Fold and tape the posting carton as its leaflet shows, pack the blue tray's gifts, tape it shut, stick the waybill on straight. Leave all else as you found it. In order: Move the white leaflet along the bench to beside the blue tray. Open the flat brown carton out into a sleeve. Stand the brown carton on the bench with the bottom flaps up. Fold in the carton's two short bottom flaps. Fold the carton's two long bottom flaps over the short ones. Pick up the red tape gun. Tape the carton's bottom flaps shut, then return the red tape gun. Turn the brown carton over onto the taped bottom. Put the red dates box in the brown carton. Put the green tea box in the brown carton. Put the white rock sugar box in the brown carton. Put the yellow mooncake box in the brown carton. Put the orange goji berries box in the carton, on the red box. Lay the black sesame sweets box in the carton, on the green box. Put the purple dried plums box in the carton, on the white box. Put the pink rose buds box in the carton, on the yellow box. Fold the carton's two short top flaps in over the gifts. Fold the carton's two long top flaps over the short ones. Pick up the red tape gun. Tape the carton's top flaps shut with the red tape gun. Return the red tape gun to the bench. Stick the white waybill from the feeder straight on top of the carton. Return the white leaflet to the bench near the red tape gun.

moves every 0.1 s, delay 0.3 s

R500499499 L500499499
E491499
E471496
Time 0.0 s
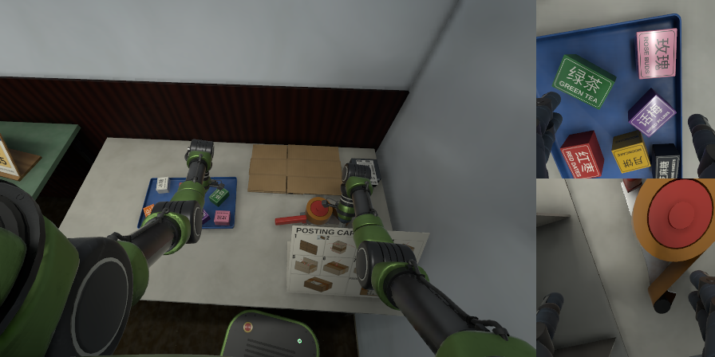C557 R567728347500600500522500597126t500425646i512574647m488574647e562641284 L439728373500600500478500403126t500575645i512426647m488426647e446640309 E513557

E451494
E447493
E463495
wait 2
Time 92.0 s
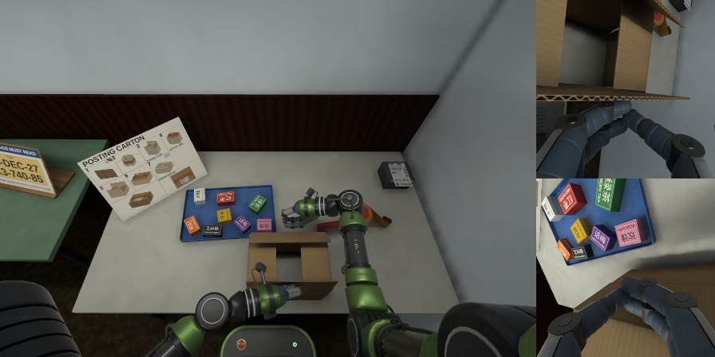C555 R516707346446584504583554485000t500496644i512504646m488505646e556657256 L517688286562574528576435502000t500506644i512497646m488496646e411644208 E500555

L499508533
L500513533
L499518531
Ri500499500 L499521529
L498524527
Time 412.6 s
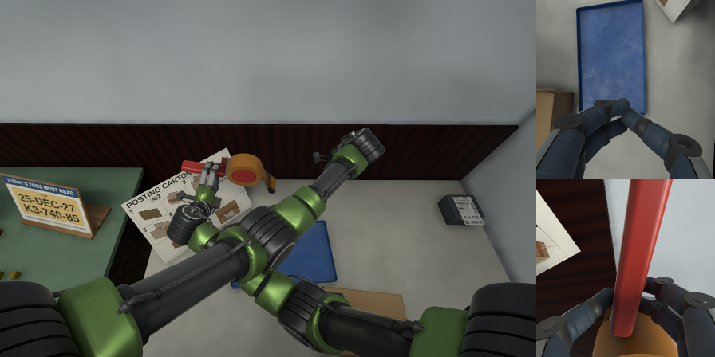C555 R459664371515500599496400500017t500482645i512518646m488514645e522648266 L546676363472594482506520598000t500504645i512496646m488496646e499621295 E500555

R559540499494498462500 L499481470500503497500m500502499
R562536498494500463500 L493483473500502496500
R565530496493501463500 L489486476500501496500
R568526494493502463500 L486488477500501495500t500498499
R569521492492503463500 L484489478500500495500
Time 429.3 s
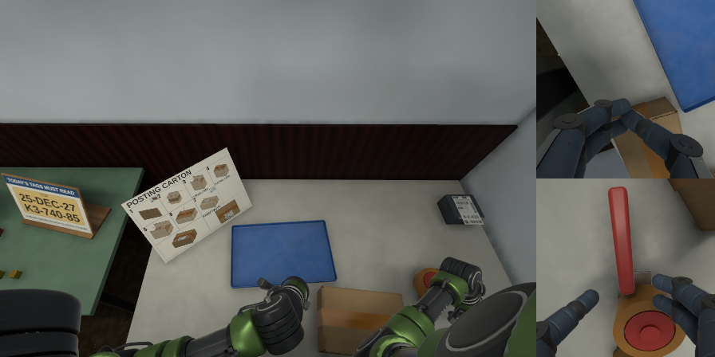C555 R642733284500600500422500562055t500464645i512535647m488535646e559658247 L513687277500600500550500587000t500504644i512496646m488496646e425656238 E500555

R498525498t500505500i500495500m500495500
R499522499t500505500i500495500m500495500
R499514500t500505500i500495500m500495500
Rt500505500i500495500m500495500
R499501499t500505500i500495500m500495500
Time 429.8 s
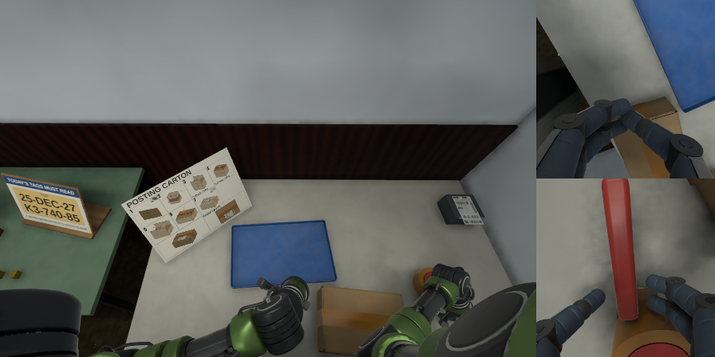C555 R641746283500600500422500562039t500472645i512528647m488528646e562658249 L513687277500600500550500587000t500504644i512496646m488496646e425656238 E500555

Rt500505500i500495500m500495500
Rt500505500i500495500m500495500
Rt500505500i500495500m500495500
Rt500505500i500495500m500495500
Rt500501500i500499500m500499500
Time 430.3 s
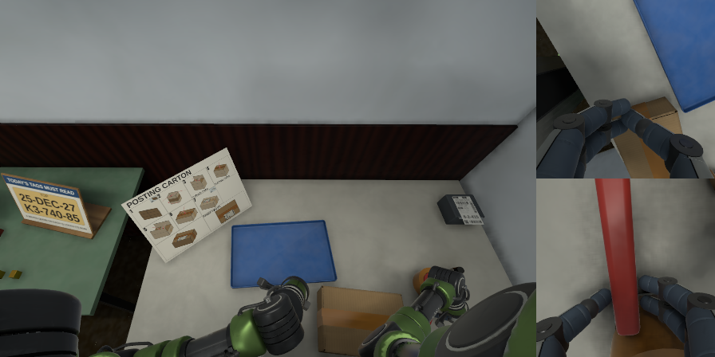C555 R641749283500600500422500562026t500478645i512521647m488521646e562657249 L513687277500600500550500587000t500504644i512496646m488496646e425656238 E500555

Rt500508497i500494498m500494498
Rt500516493i500487495m500488495
Rt500521490i500483493m500483493
R500499501
R503497510500502500500t500520490i500483493m500483493
R506497521500505500500t500520491
R506497529500508500500
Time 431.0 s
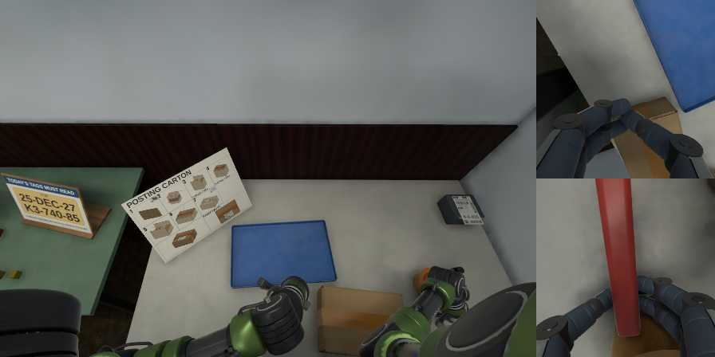C555 R641749283500600500422500562016t500484644i512517646m488517646e562657249 L513687277500600500550500587000t500504644i512496646m488496646e425656238 E500555

R504498532500510500500
R500498532500513500500
R497498531500516500500
R492498530500518500500
R489498529500519500500
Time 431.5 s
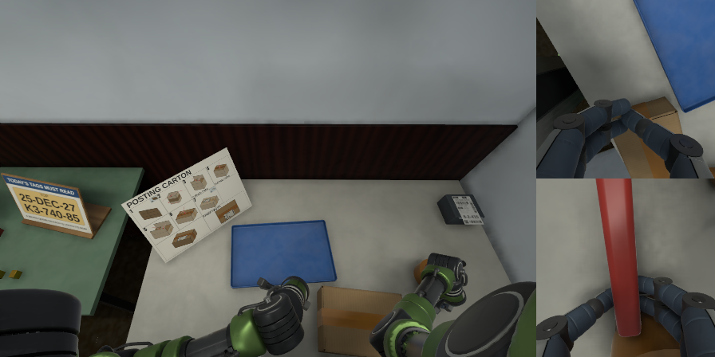C555 R643748294500600500430500571016t500484644i512517646m488517646e570656257 L513687277500600500550500587000t500504644i512496646m488496646e425656238 E500555

R487498528500519500500
R486498528500519500500
R484498527501520500500
R484498526501520500500
R484499525501520500500
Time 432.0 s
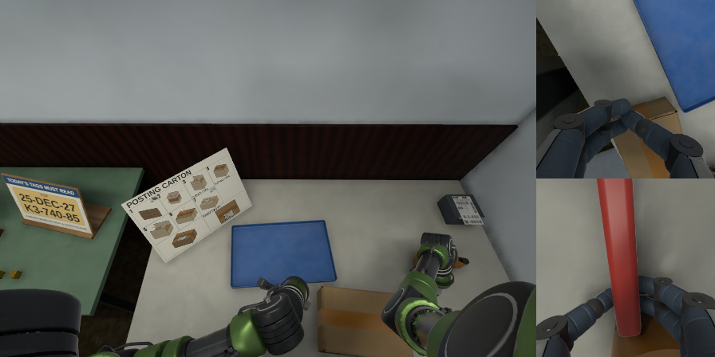C555 R639748306500600500451500587016t500484644i512517646m488517646e577653266 L513687277500600500550500587000t500504644i512496646m488496646e425656238 E500555

R485498523500519501500
R490498516500513501500
hold
hold
hold
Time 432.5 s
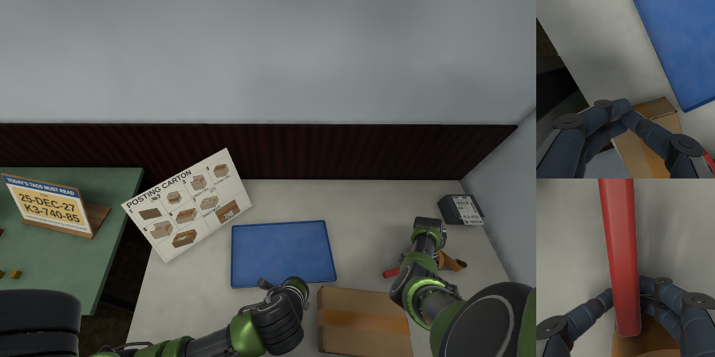C555 R633748318500600500480500598016t500484644i512517646m488517646e582648277 L513687277500600500550500587000t500504644i512496646m488496646e425656238 E500555

hold
hold
hold
R498498499
hold
hold
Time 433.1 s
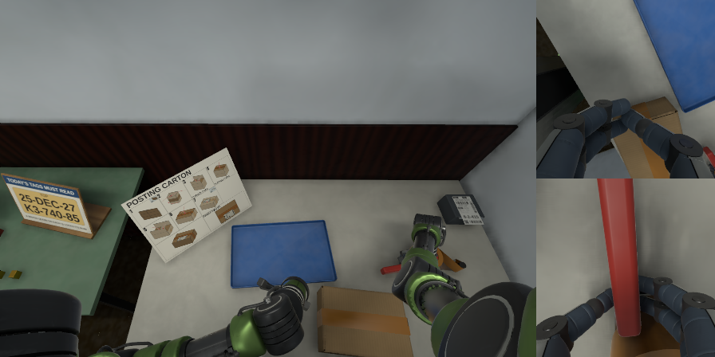C555 R632748319500600500482500598016t500484644i512517646m488517646e583646279 L513687277500600500550500587000t500504644i512496646m488496646e425656238 E500555

hold
R499499498t500515494i500486495m500487495
Rt500505499i500495499m500495499
Rt500499500i500501500m500501500
R500498499t500498500i500502500m500502500
R500497499t500497499i500503499m500503499
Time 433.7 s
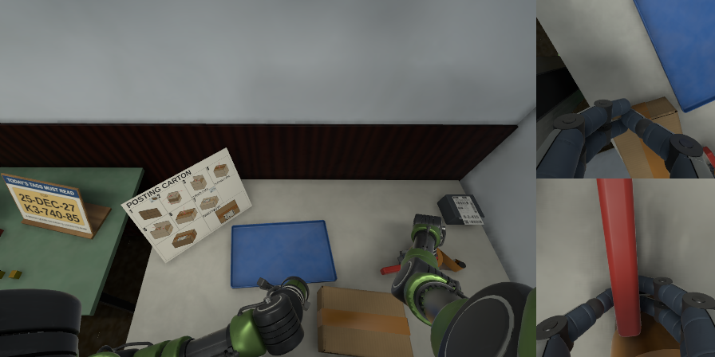C555 R632748319500600500482500598017t500483645i512517646m488517646e583646279 L513687277500600500550500587000t500504644i512496646m488496646e425656238 E500555

Rt500497500i500504500m500504500
R499497499t500488500i500511500m500511500
R499494499
R499479499
R499462499
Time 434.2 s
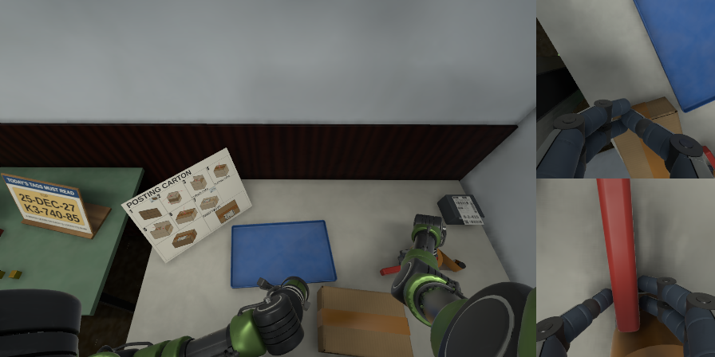C555 R632748319500600500482500598029t500477645i512523646m488523646e583647279 L513687277500600500550500587000t500504644i512496646m488496646e425656238 E500555

R499450499t500499501
R499449499
R499464499
R499482499
hold
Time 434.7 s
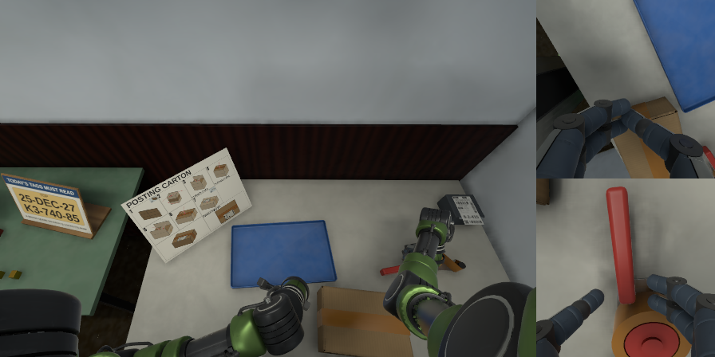C555 R632732319500600500482500598044t500469646i512530647m488530646e577651272 L513687277500600500550500587000t500504644i512496646m488496646e425656238 E500555

hold
hold
R492498509505497502500t500505500i500496500m500496500
R483498520510495505500t500506500i500490500m500490500
R474496533517493508500t500506500i500494500
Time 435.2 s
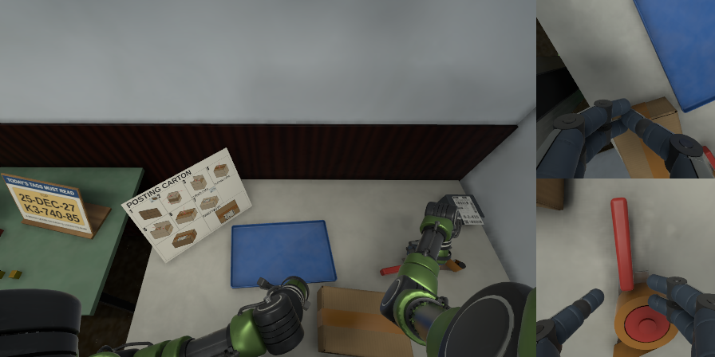C555 R632728319500600500482500598044t500469646i512530647m488530646e576651271 L513687277500600500550500587000t500504644i512496646m488496646e425656238 E500555

R470495542522494510500t500506500i500495500m500495500
R468493547526495510500t500503499m500499500
R468493548528496510500t500509497i500493498m500495498
R467493548530497509500t500503499i500498500m500498500
R465495547531498508500t500507498i500495499m500495499
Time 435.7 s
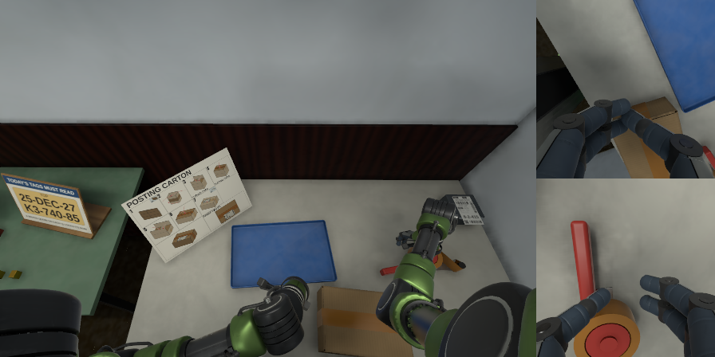C555 R622727334488596525476473593028t500477646i512523647m488522646e573653269 L513687277500600500550500587000t500504644i512496646m488496646e425656238 E500555

R463497544532498507500t500497501i500502501m500502501
R463498541531498507500i500501501m500501501
R466498534527497507500t500496502
R472499526522497507500
R484499516514498505500
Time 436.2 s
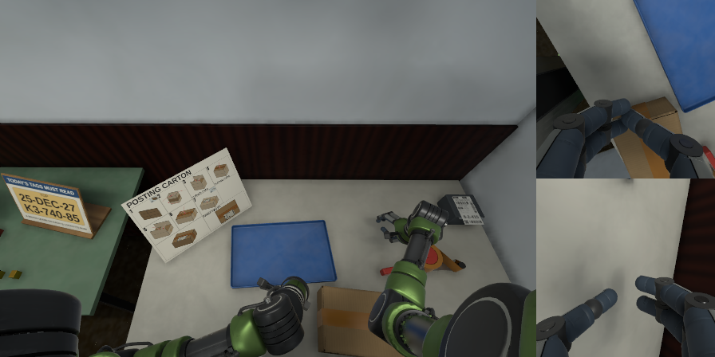C555 R606725356475573564478432570022t500480644i512520646m488519646e568655263 L513687277500600500550500587000t500504644i512496646m488496646e425656238 E500555

hold
R498499501
hold
hold
B500498500
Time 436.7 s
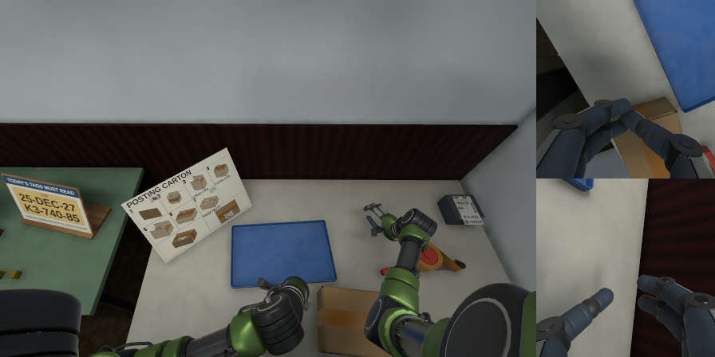C555 R599724364469557576481418554024t500479646i512520647m488520647e567655262 L513687277500600500550500587000t500504644i512496646m488496646e425656238 E500555

B499492500
B497483500
B496474500
B495465500
R504501498 B494458500
B492451499
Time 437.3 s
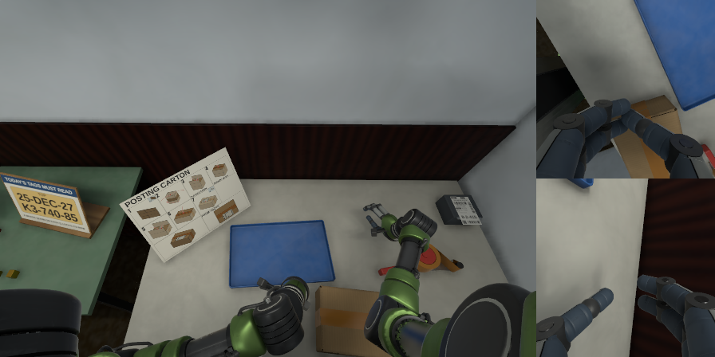C555 R600724364469557576481418554024t500479646i512520647m488520647e569655261 L514687277501600500550500587000t500504644i512496646m488496646e427656238 E500555

B492446499
B491442500
B491439500
B491437499
B491437499
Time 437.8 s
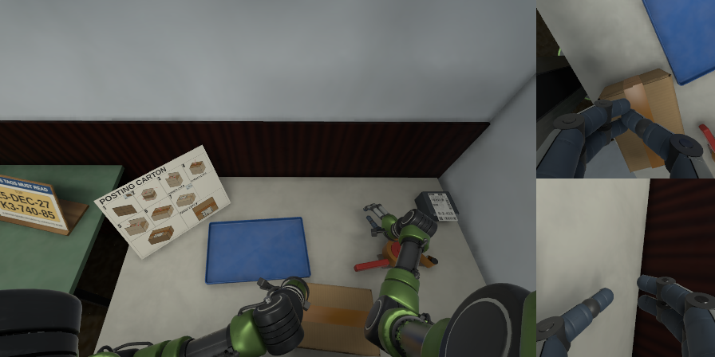C555 R599724364469557576481418554024t500479646i512520647m488520647e567656261 L514687277500600500550500587000t500504644i512496646m488496646e426656238 E500555

B490438500
B491441500
B492444499
B492449499
B493455500
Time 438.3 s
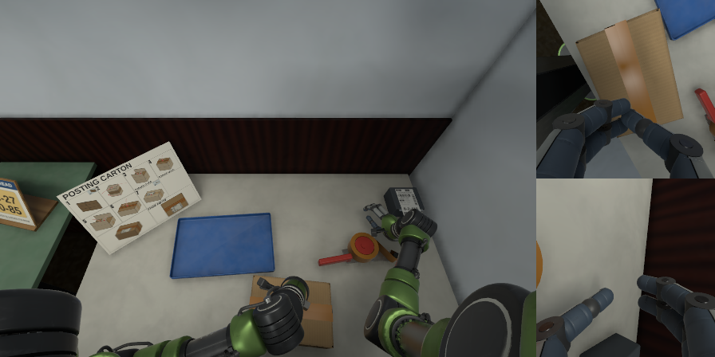C555 R598724364469557576481418554024t500479646i512520647m488520647e569655261 L513687277500600500550500587000t500504644i512496646m488496646e428656238 E500555

B494462500
B496470500
B497478500
B498487500
hold
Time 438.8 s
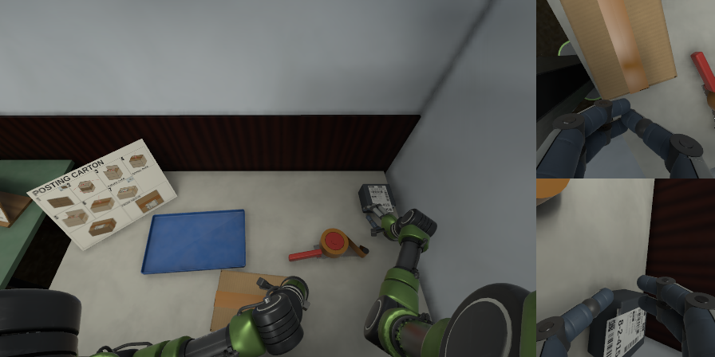C555 R598724364469557576481418554024t500479646i512520647m488520647e566656261 L513687277500600500550500587000t500504644i512496646m488496646e425656238 E500555

hold
R503504500505505501500 B500500500
R511510501511511502500
R521517499516518502500
R527519496519523502500
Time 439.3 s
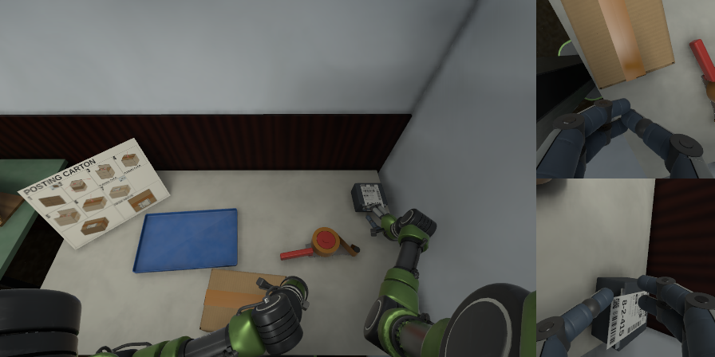C555 R598724364469557576481418554024t500479646i512520647m488520647e566656261 L513687277500600500550500587000t500504644i512496646m488496646e424656238 E500555

R527517492518523502500
R523513489514521501500
R515506492508514500500
R506502495
hold
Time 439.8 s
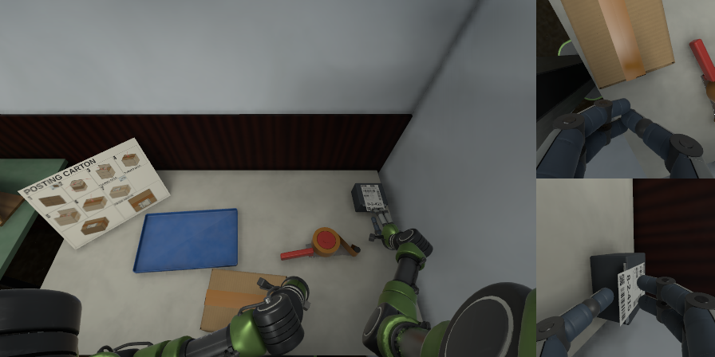C555 R607731364489538592496407537024t500479646i512520647m488520647e565656257 L513687277500600500550500587000t500504644i512496646m488496646e425656238 E500555

hold
hold
R500502506
R499504513
R499504518
